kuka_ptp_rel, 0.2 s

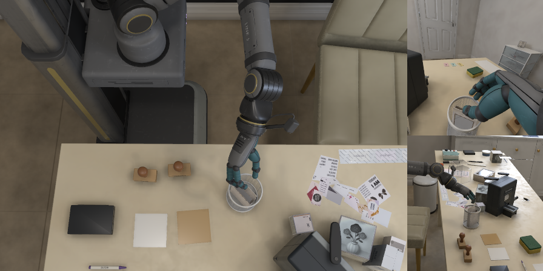R joints -23 68 -89 109 39 35 85, 337 -408 149, 30 -49 -82, -78 -62 9, 22, tips 12 22 104, 18 57 105, 4 57 105. Torso joints 457. Camera 242 -578 958, -1 32 -95, 100 1 -1

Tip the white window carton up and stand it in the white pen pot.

PTP_REL {A1 -5.27, A2 0.41, A3 -4.48, A4 1.75, A5 -0.88, A6 3.93, A7 0.04}
GRIP(48.3)
SET_thumb({thumb_x -0.1, thumb_y -8.0, thumb_z 0.1})
SET_index({index_x 0.0, index_y 8.7, index_z 0.0})
SET_middle({middle_x 0.0, middle_y 8.3, middle_z 0.0})
